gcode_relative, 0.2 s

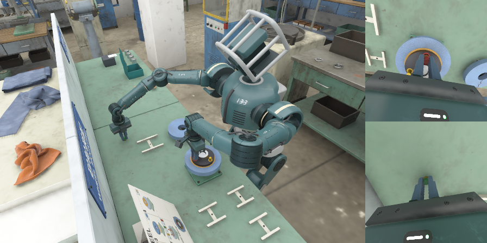R 588 -386 22, 0 -1 -100, -98 -19 0, 11. L 342 37 135, 1 -1 -100, -1 -100 1, 12. Base. Camera 659 649 912, -31 -71 -63, -89 45 -6

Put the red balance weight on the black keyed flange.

T1 G91 G1 X0.0 Y0.0 Z0.0 A0.0 B0.0 C0.0 S0.0
T2 G91 G1 X-0.1 Y0.1 Z-5.3 A0.0 B0.0 C0.0 S0.0
